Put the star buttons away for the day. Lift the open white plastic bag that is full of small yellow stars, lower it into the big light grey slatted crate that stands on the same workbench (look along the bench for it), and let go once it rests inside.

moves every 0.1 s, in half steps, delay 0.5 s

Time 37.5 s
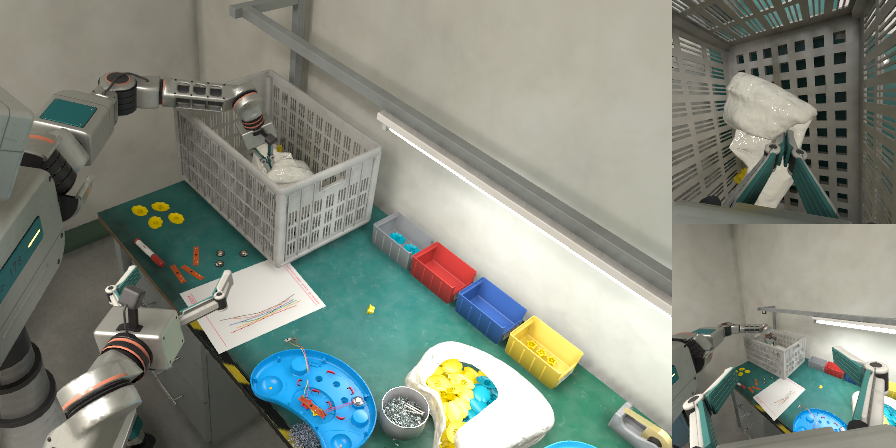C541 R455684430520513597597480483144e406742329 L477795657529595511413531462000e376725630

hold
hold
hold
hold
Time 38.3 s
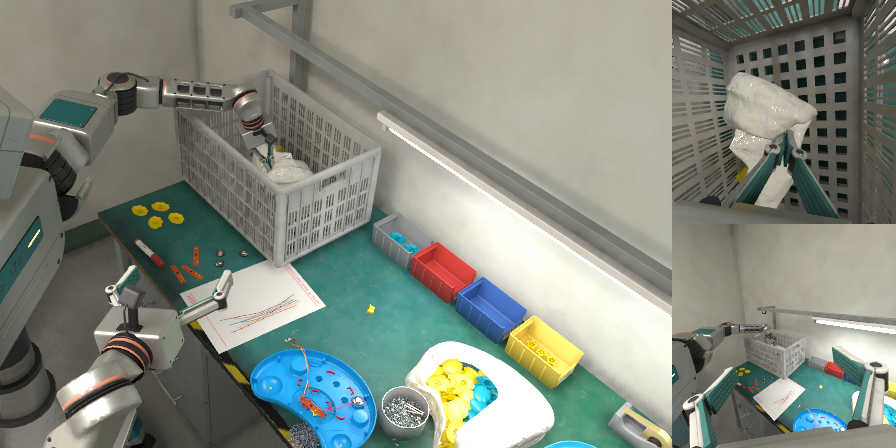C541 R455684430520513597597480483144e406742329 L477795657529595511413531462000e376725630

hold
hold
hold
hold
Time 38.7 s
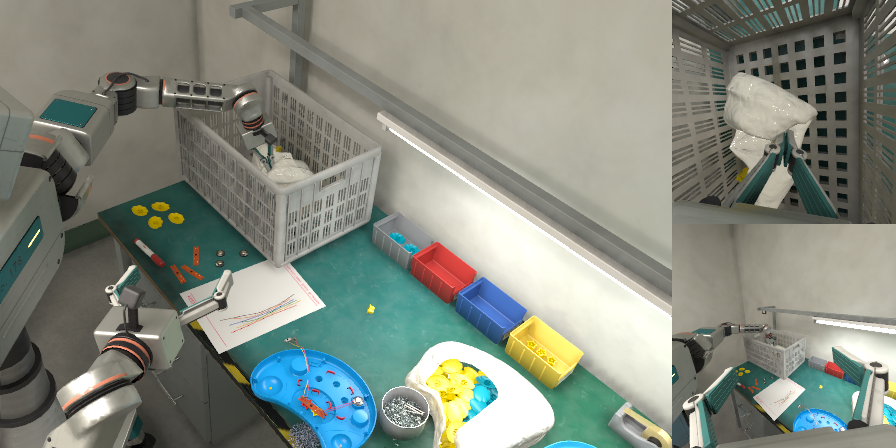C541 R455684430520513597597480483144e406742329 L477795657529595511413531462000e376725630

hold
hold
hold
hold
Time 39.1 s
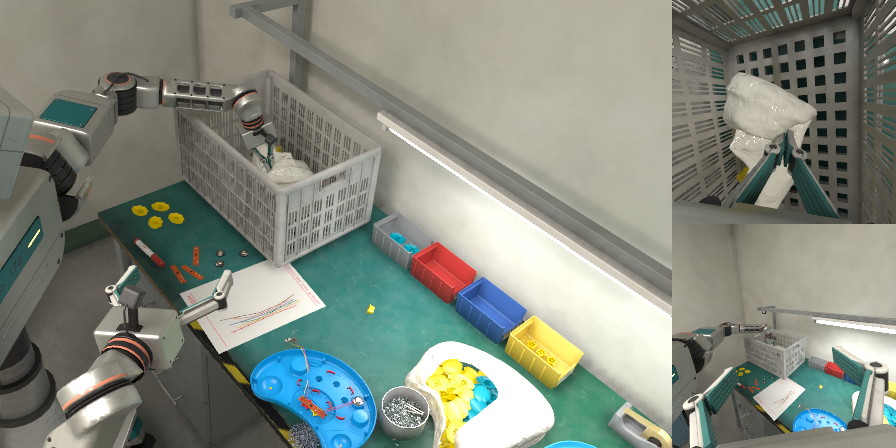C541 R455684430520513597597480483144e406742329 L477795657529595511413531462000e376725630

hold
hold
hold
hold
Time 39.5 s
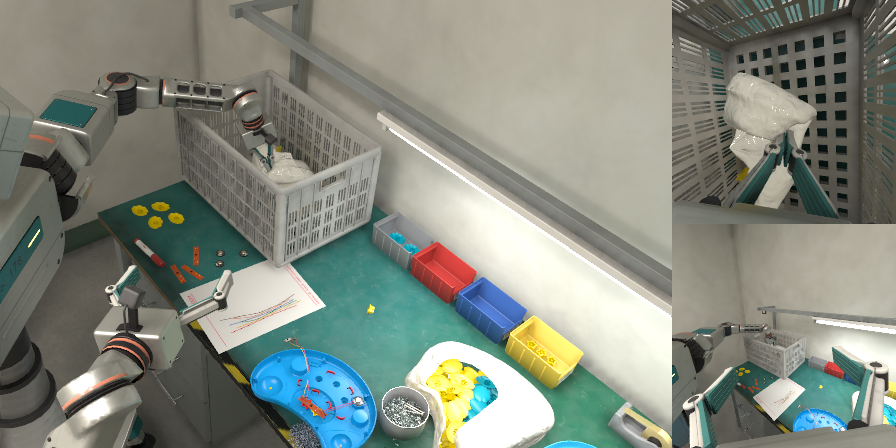C541 R455684430520513597597480483144e406742329 L477795657529595511413531462000e376725630

hold
L500500500500500500540
L500500500500500500540
L500500500500500500540
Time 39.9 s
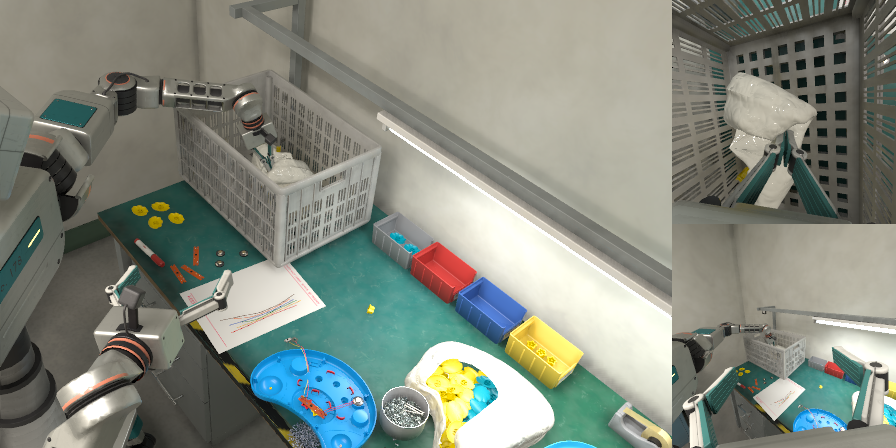C541 R455684430520513597597480483144e406742329 L477795657529595511413531462000e376725630

hold
hold
hold
L500498500
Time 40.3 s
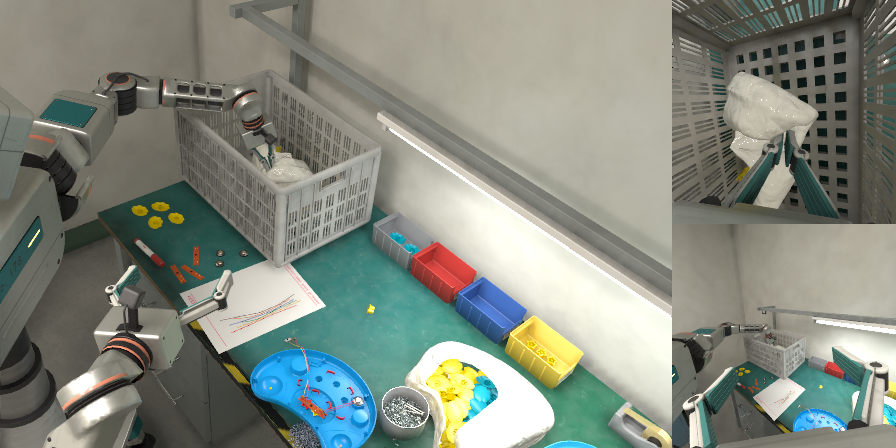C541 R455684430520513597597480483144e406742329 L477795657529595511413531462011e376725630

L500488500501500498500
L498472499
L498448499504500495500
L499426497504500495500
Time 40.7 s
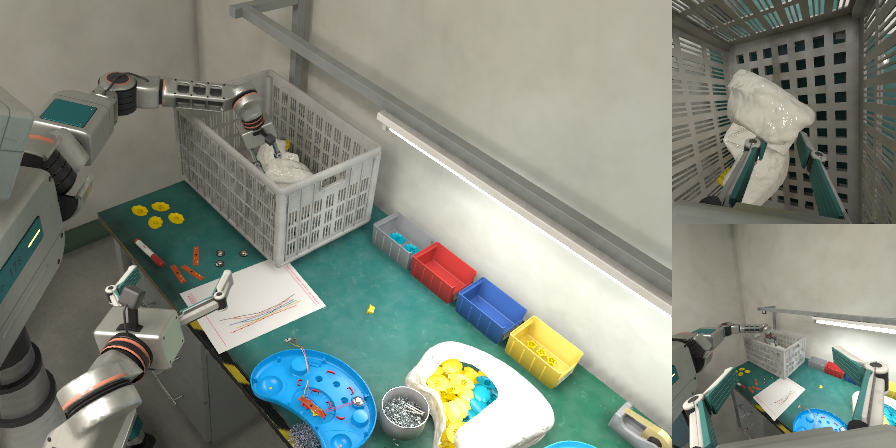C541 R455684430520513597597480483144e406742329 L477795657529595511413531462045e376725630

L497402497505500491500
L497384495505500491500
L494372494506498489500
L492366493508498488500
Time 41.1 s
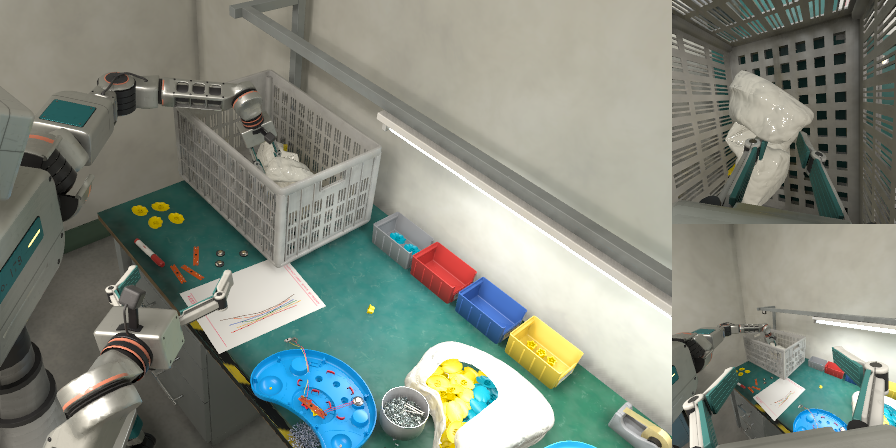C541 R455684430520513597597480483144e406742329 L476793657530595511413532462045e375725630

L487362489509498484500
L484364486510498482500
L478364482511500480500
L477370480509500480500
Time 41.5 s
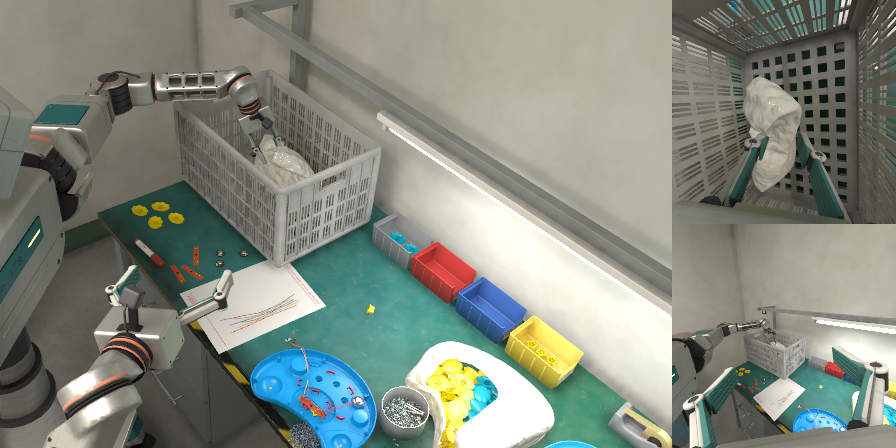C541 R455684430520513597597480483144e406742329 L476778656534593514415537463045e372726631

L477382480509500480500
L478398482508500482500
L484422486507500485500
L487444489506500489500
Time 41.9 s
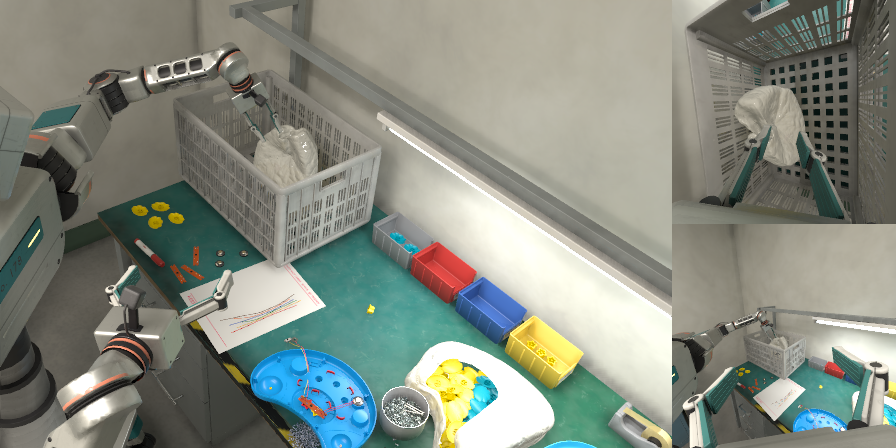C541 R456684430520513597597480483144e406742329 L474760655541590518418544464045e368727631

L494468494
L497484497
hold
hold
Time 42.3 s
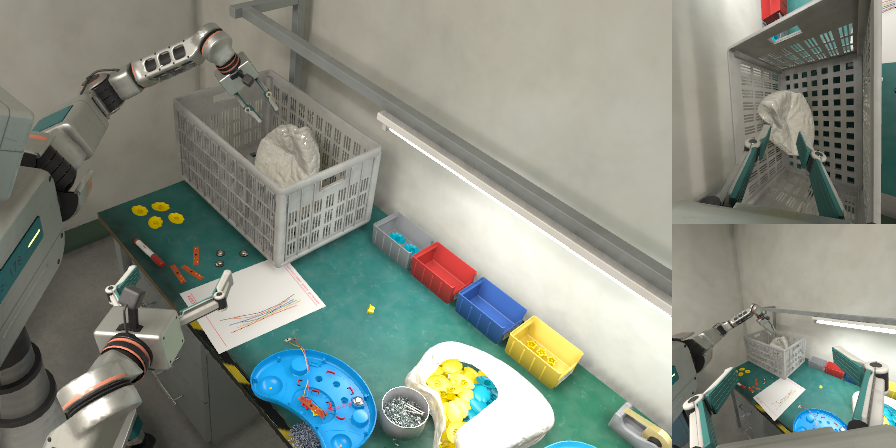C541 R455684430520513597597480483144e406742329 L471740651551583522424556467045e365728631

hold
hold
hold
hold
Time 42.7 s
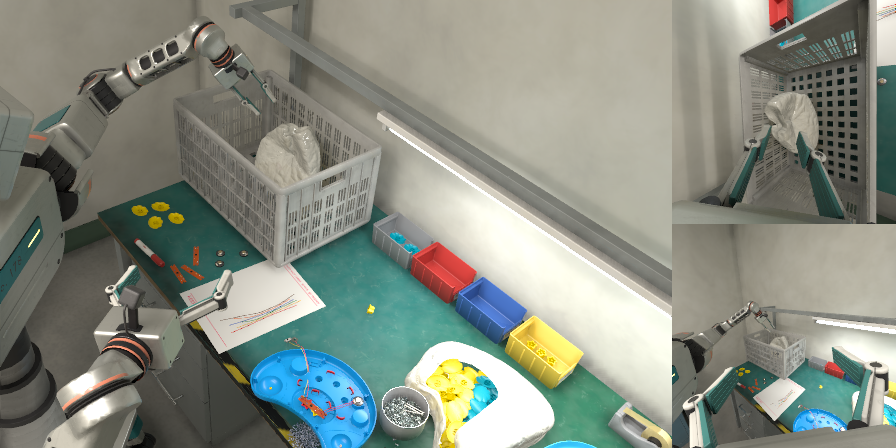C541 R455684430520513597597480483144e406742329 L469734650554581524426559468045e363728631

hold
hold
hold
hold
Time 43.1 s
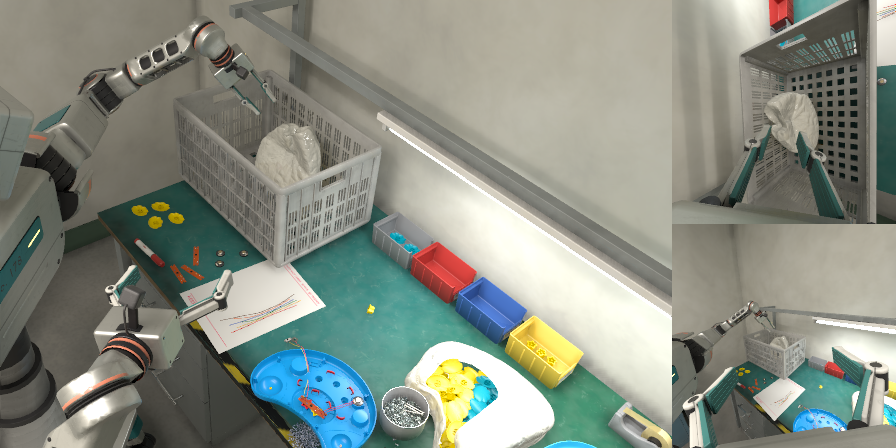C541 R455684430520513597597480483144e406742329 L469734650554581524426559468045e363728631

hold
hold
hold
hold
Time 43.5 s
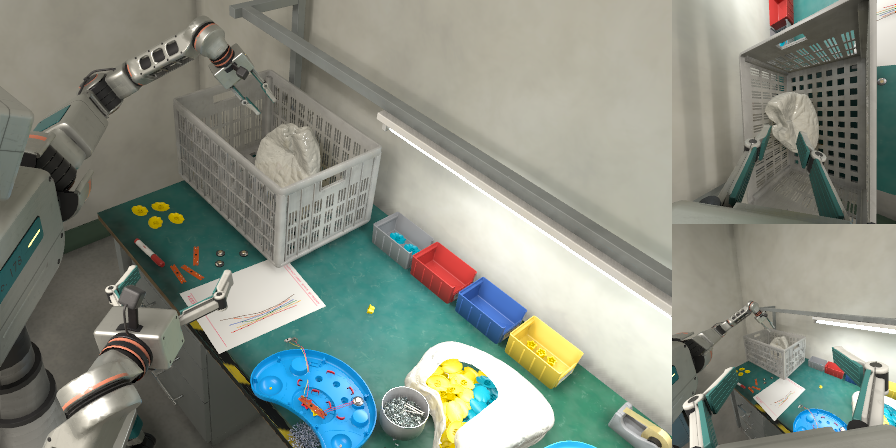C541 R455684430520513597597480483144e406742329 L469734650554581524426559468045e363728631

hold
hold
hold
L504508506496498499540
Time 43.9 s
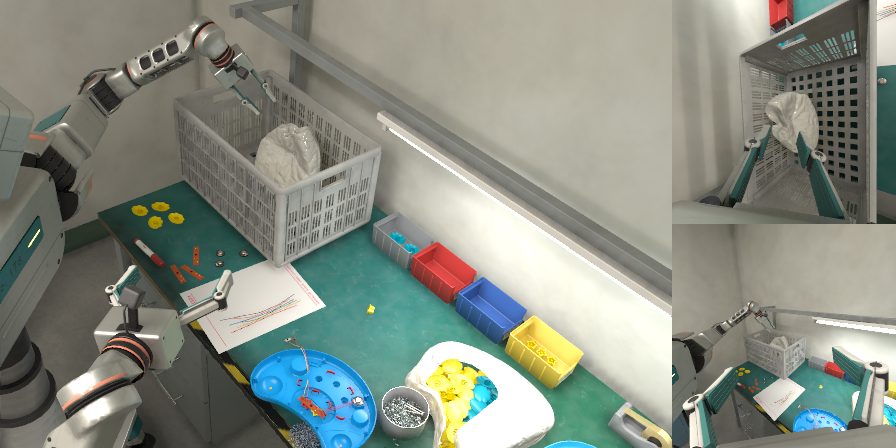C541 R455684430520513597597480483144e406742329 L469734650554581524426559468045e363728631

L511518516490498499540
Re500498500 L520536530482496498540e509506499
L529550541476496496540
L536560550472496495536
L538566557468494494500
L539568559466494493500
L541570560466494493500
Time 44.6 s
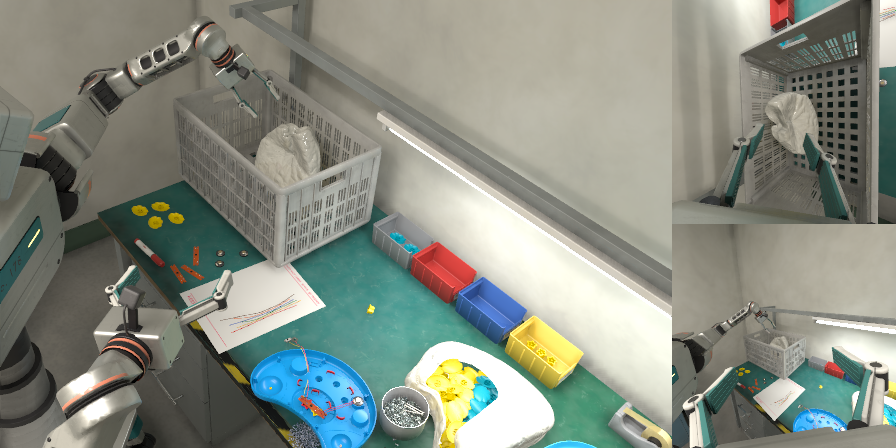C541 R455684430520513597597480483144e406742329 L470735652554581522426559466081e364728631

L543570554471494493500
L543570548475494494500
L541566537481494494500
L540560526487496496500
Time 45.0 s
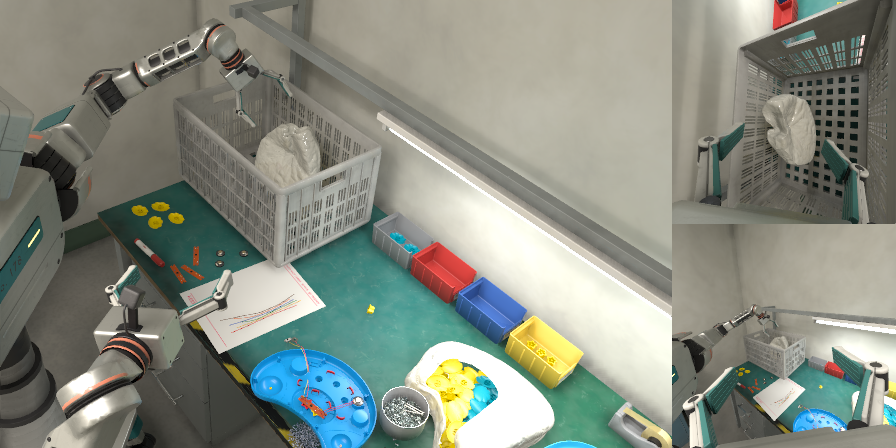C541 R455684430520513597597480483144e406742329 L476744659555583511428554456124e366728631

L539558517
L539554509497498497500
L539556504
L538554500499498497497
